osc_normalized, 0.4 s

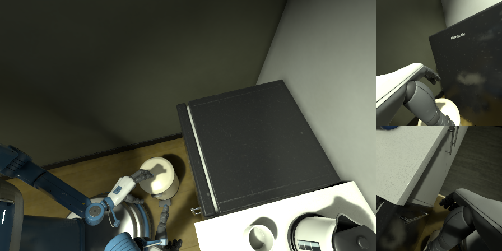R 553 -68 807, 37 59 -72, 6 -79 -61, 136, tips 21 -16 175, 30 148 177, 6 149 178, -18 150 173, -40 147 146. L 421 159 594, 52 4 -85, -51 -78 -35, 126, tips 21 7 177, 34 -140 178, 9 -140 178, -14 -57 94, -30 -55 85. Camera 670 -101 1722, 5 45 -89, 97 -23 -6

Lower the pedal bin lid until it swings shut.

[0.000, 0.000, 0.000, 0.000, 0.000, 0.000, -1.00, 0.000, 0.000, 0.000, 0.000, 0.000, 0.000, 0.000, 0.000, 0.000, 0.000, 0.000, 0.000, 0.000, 0.000, 0.000, -0.001, -0.008, 0.174, -0.005, 0.028, 0.000, -0.85, 0.000, 0.000, 0.000, 0.000, 0.000, 0.000, 0.000, 0.000, 0.000, 0.000, 0.000, 0.000, 0.000, 0.000, 0.000]
